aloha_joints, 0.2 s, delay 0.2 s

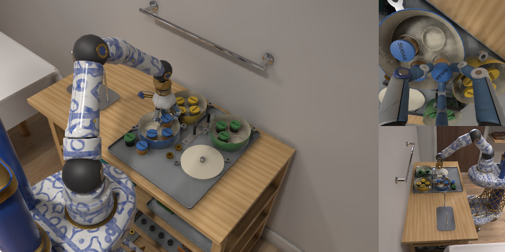R joints -42 42 -38 102 35 43 -13, 543 118 72, 10 0 -100, 100 1 10, 37, tips 0 -27 146, 23 13 146, -23 14 146. Torso joints 464. Base. Camera -269 -582 1121, 57 41 -71, 62 -78 5
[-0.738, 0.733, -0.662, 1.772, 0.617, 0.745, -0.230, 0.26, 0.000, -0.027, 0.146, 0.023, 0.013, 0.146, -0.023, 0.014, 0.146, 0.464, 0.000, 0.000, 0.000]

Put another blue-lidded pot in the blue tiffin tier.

[-0.735, 0.734, -0.653, 1.784, 0.624, 0.726, -0.238, 0.16, 0.000, -0.016, 0.142, 0.009, 0.006, 0.140, -0.009, 0.006, 0.140, 0.464, 0.000, 0.000, 0.000]
